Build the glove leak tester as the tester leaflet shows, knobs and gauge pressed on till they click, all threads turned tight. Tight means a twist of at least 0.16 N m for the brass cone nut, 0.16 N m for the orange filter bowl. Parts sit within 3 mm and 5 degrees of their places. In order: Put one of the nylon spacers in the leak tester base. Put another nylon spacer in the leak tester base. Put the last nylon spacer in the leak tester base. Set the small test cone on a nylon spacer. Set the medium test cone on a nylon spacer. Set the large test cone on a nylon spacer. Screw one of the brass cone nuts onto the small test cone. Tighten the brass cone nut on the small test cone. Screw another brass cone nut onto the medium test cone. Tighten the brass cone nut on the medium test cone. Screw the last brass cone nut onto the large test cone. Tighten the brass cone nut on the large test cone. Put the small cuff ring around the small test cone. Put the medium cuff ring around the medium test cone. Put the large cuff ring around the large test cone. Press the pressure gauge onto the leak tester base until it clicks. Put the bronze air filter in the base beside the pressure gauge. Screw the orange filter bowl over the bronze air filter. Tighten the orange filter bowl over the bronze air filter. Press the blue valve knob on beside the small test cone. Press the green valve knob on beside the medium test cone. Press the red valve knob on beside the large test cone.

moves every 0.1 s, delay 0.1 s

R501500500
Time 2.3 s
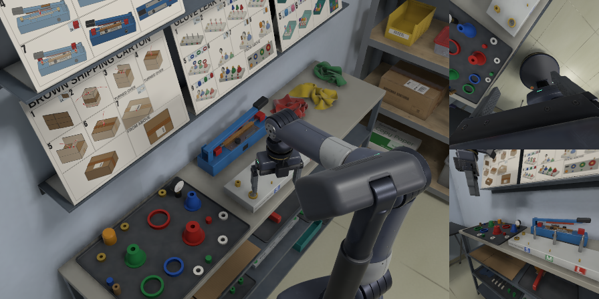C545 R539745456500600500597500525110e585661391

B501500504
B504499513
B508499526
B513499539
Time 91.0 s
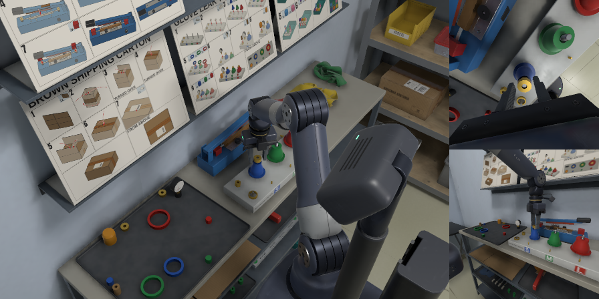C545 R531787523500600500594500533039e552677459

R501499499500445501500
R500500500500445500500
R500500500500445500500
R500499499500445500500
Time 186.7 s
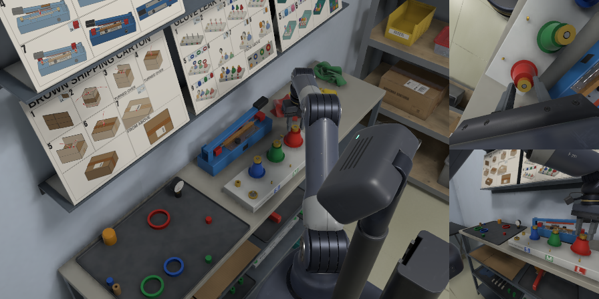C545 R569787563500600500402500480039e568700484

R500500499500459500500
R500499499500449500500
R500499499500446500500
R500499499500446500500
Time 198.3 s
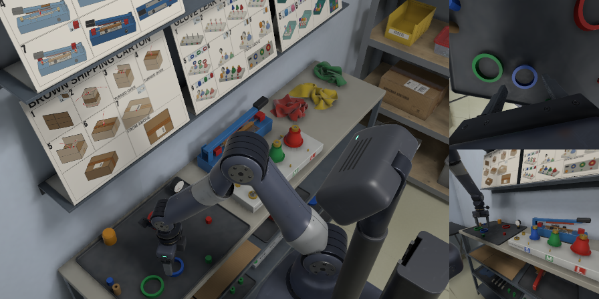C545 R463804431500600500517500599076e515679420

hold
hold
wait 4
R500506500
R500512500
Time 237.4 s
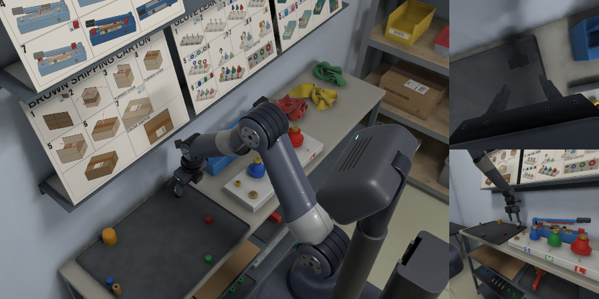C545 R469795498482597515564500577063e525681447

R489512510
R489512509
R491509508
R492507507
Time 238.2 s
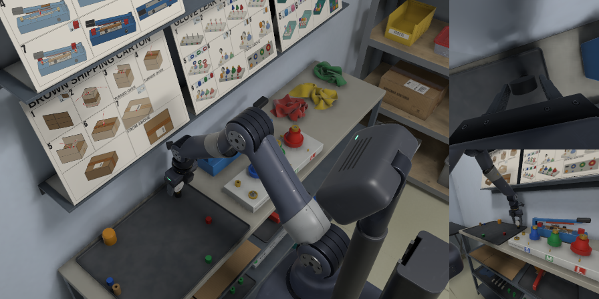C545 R462803504482597515564500577063e519689453

hold
hold
hold
hold
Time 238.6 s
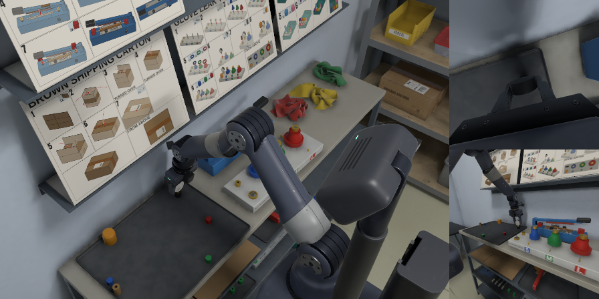C545 R462803504481597515564500577049e519689453

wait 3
R501494499
R501488499
R503486500
R507486500
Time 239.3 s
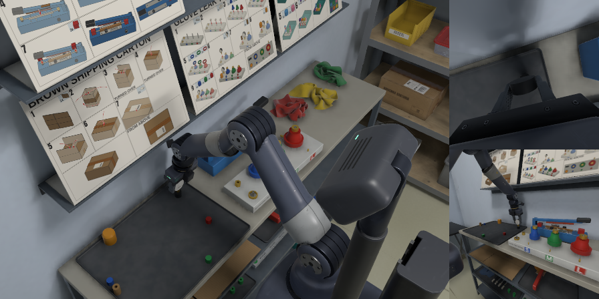C545 R462801504481597515564500577049e520688452

R519488501
R533489502
R543489503500501500500
R548488503
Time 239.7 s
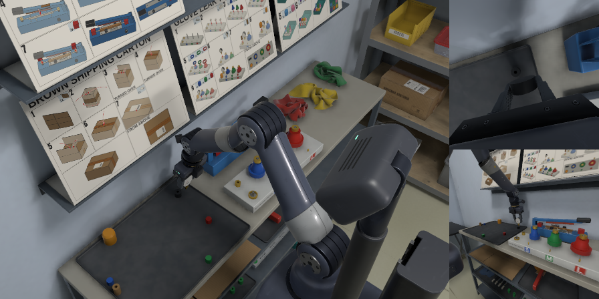C545 R472795505481597515564500576049e525683451

R549488503500501500500
R550488503500502499500
R550488503500502499500
R549489503
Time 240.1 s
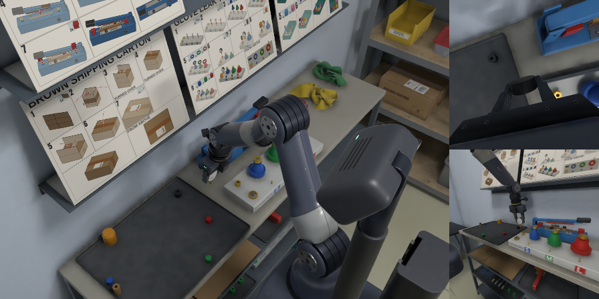C545 R493790507482597516566500575049e538675449

R546489503500501500500
R541490503
R530493502
R518496501500501499500
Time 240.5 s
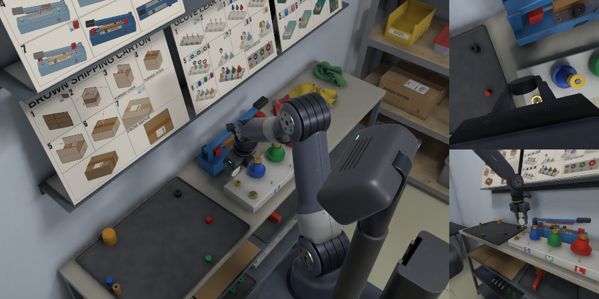C545 R512786508481597516567500574049e549670445

R509498500
hold
hold
hold
hold
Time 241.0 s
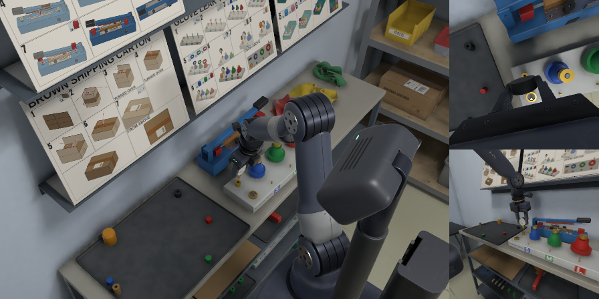C545 R515785508482597516567500574049e551669444

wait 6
R499505500
R499511500
R499512500
R500510500
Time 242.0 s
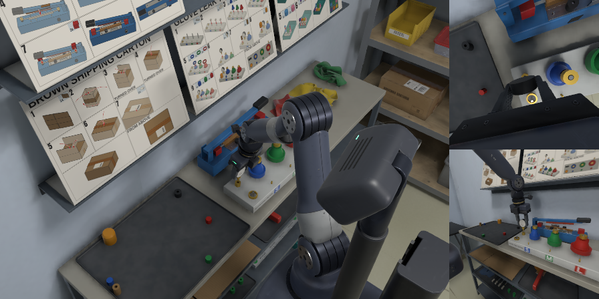C545 R515789508483597516567500574049e550670446

R500509500
R500508500
R500507500
R501507500
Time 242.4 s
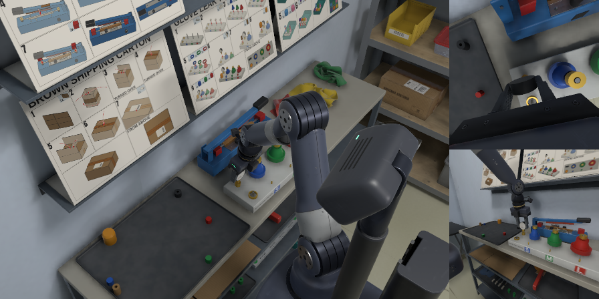C545 R515793509482597516567500574049e549672449

R501507500
R500508500
R500508500
R500511500
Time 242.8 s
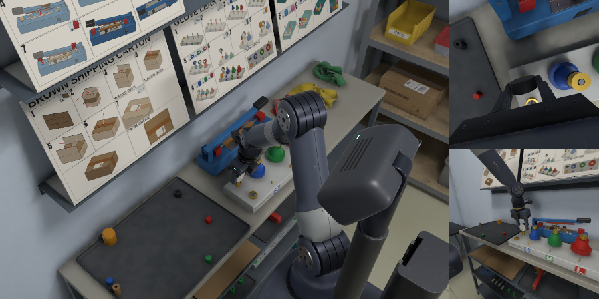C545 R515795509482597517568500574049e548673451

R500512500
hold
R500507500
R501503499
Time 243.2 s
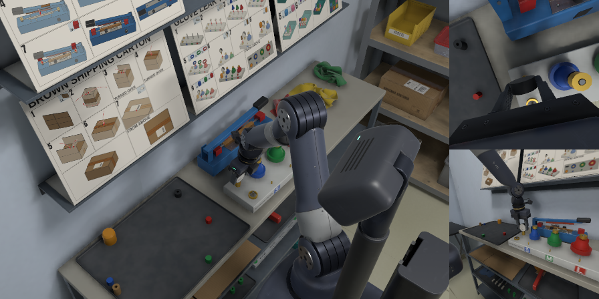C545 R515795509482597517568500574049e548673451

R501499499
R501497499
R501496499
hold
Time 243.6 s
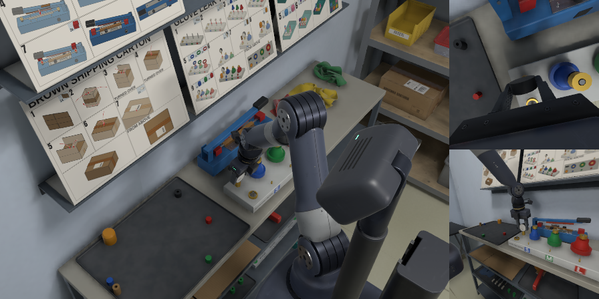C545 R515795509482597517568500574049e548673450

hold
R501496499500499500513
hold
R501498499
hold
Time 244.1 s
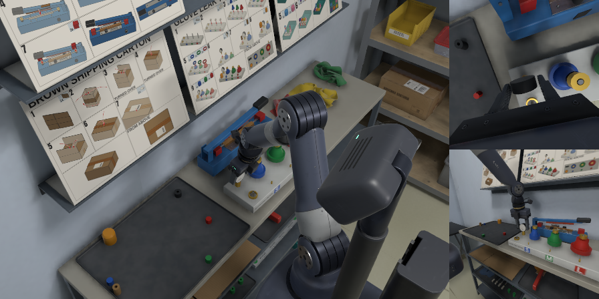C545 R515794509482597517567500574062e548673450

hold
hold
R501491499
R502484498
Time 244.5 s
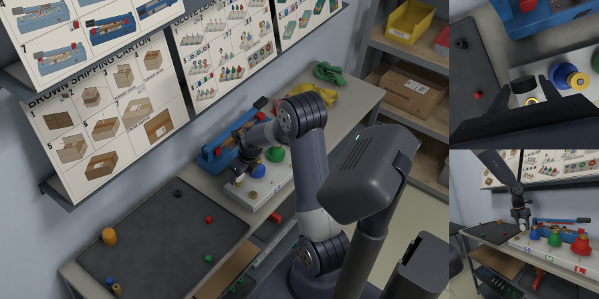C545 R515794509482597516567500574062e548673450

R509485493
R515492486499500500473
R514497479
R507500474500499499500
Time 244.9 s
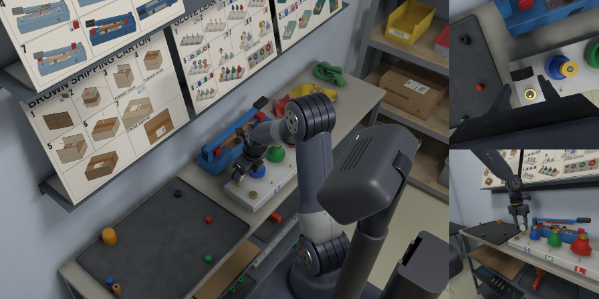C545 R519789505482597516567500574054e552669445

R489502469499497499500
R471503467498496498500
R463504466498495498500
R460504464498495498500
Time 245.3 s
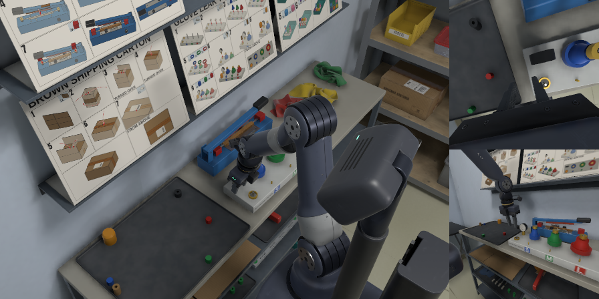C545 R512790491484598514563500577035e551667438

R461503464498495498500
R460503464498495498500
R460504465498495498500
R460504464498495498500
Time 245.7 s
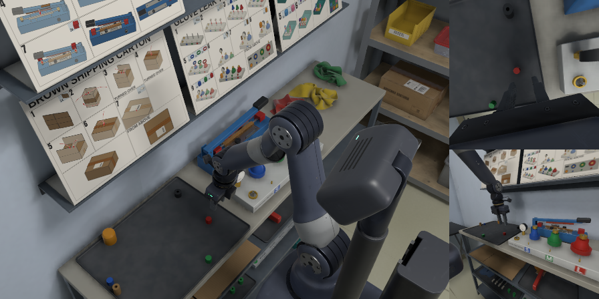C545 R497791477486598511558499581035e542668434

R460504464498495498500
R460503465498495499500
R461504465498495499500
R460504465498494498500
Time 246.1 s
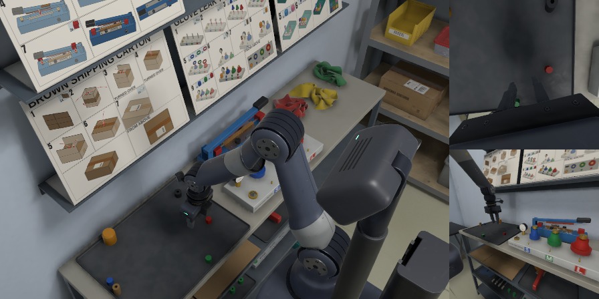C545 R479793461489599508552499585035e532670429

R460504465498494498500
R460504464498495498500
R460504464498495498500
R460503464498495498500
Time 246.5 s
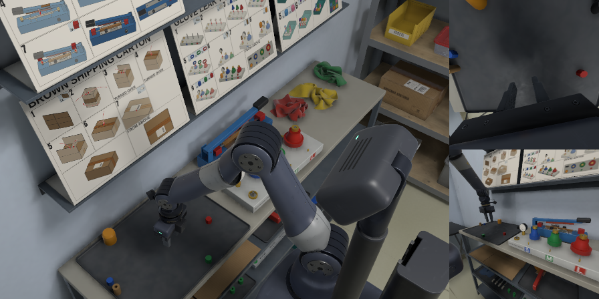C545 R459795443493600505544499590035e521675424

R461503465498495498500
R460504465498495498500
R460504465498495498500
R462503466499495498500
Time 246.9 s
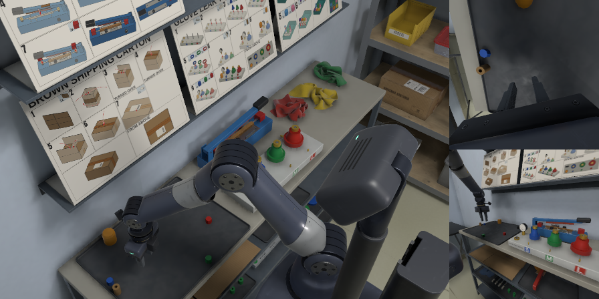C545 R441797427496600502537500593035e509683418

R464503467499495498500
R468503471499496498500
R476502479499497499500
R485500487499498500500
